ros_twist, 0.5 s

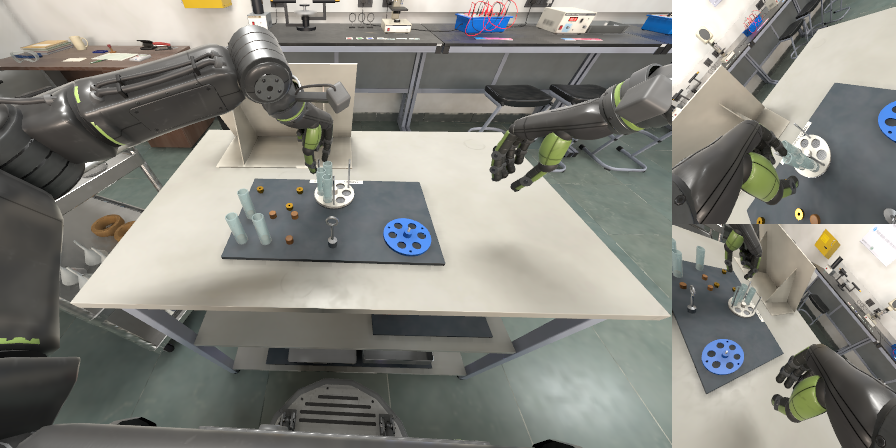R 437 -280 1029, 0 0 -100, 86 51 1, 16, tips 15 31 124, 22 62 125, 4 62 125, -13 62 121, -28 65 109. L 533 55 990, 0 0 -100, -91 40 0, 20, tips 15 -23 124, 15 -71 126, 6 -44 74, -10 -40 66, -21 -39 59. Base. Head 2 48. Camera 101 0 1275, 67 3 -74, 4 -100 0

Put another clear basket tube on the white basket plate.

right_twist: {linear: {x: -0.001, y: 0.002, z: 0.001}, angular: {x: 0.00, y: 0.00, z: 0.00}}
right_gripper: {position: 0.016}
right_thumb: {thumb_x: 0.000, thumb_y: 0.000, thumb_z: 0.000}
right_index: {index_x: 0.000, index_y: 0.000, index_z: 0.000}
right_middle: {middle_x: 0.000, middle_y: 0.000, middle_z: 0.000}
right_ring: {ring_x: 0.000, ring_y: 0.000, ring_z: 0.000}
right_little: {little_x: 0.000, little_y: 0.000, little_z: 0.000}
left_twist: {linear: {x: -0.145, y: 0.142, z: -0.003}, angular: {x: -0.01, y: 0.00, z: 0.22}}
left_gripper: {position: 0.020}
left_thumb: {thumb_x: 0.000, thumb_y: 0.000, thumb_z: 0.000}
left_index: {index_x: 0.000, index_y: 0.000, index_z: 0.000}
left_middle: {middle_x: 0.000, middle_y: 0.000, middle_z: 0.000}
left_ring: {ring_x: 0.000, ring_y: 0.000, ring_z: 0.000}
left_little: {little_x: 0.000, little_y: 0.000, little_z: 0.000}
cmd_vel: {linear: {x: 0.000, y: 0.000}, angular: {z: 0.000}}
head: {pan: 0.00, tilt: 0.00}
